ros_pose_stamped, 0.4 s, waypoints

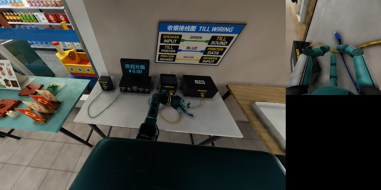R -251 -492 869, -79 1 -61, 61 -1 -79, 23, tips 0 -19 153, 17 10 152, -17 10 153. Base. Head -85 50. Camera 37 -77 1488, 6 -64 -77, -100 -9 0
pose: {position: {x: -0.2513, y: -0.4920, z: 0.8694}, orientation: {x: -0.640, y: -0.631, z: 0.308, w: 0.313}}
gripper: {position: 0.0225}
thumb: {thumb_x: 0.0000, thumb_y: -0.0194, thumb_z: 0.1526}
index: {index_x: 0.0169, index_y: 0.0098, index_z: 0.1525}
middle: {middle_x: -0.0171, middle_y: 0.0099, middle_z: 0.1525}
base: {forward: 0.0000, left: 0.0000, turn_left: 0.000}
head: {pan: -1.483, tilt: 0.871}

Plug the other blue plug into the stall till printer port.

pose: {position: {x: -0.2938, y: -0.4636, z: 0.8483}, orientation: {x: -0.645, y: -0.615, z: 0.313, w: 0.327}}
gripper: {position: 0.0233}
index: {index_x: 0.0169, index_y: 0.0104, index_z: 0.1526}
middle: {middle_x: -0.0171, middle_y: 0.0105, middle_z: 0.1526}
head: {pan: -1.482, tilt: 0.871}
